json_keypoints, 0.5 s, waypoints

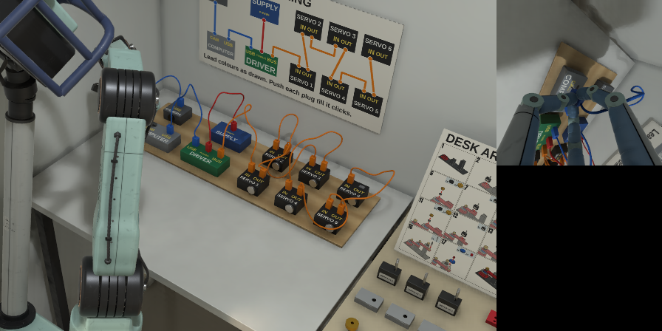R 462 327 99, 43 8 -90, 90 -3 43, 9, tips 0 -12 139, 12 -3 142, -13 -4 143. Base. Camera -636 -673 1152, 66 40 -64, 56 -83 5
{"arm": {"points": [410.2, 317.9, 207.4, 448.7, 327.3, 93.2, 475.1, 326.5, 105.8], "thumb": [0.0, -11.8, 138.8], "index": [12.2, -3.1, 142.3], "middle": [-12.9, -3.8, 143.1]}, "base": [0.0, 0.0, 0.000]}

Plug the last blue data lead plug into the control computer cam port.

{"arm": {"points": [408.3, 308.7, 174.4, 475.6, 320.3, 73.8, 504.2, 319.2, 100.4], "thumb": [0.0, -6.1, 135.6], "index": [-21.4, -9.7, 117.3], "middle": [22.3, -9.5, 115.9]}}
